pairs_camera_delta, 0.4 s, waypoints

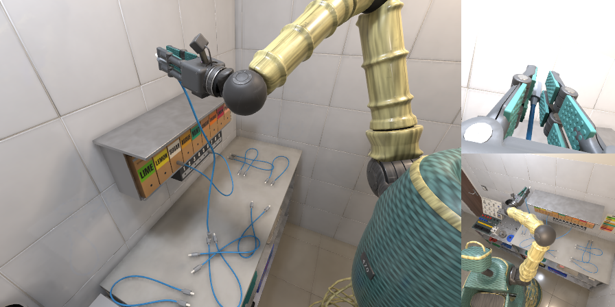R -149 -228 523, -77 -48 43, 63 -46 62, 16. Base. Camera 919, -2 -82 -57

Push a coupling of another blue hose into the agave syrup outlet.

position x=+0 y=+0 z=-1 grip=-15 | base forward=+0 left=+0 turn_left=+0.0
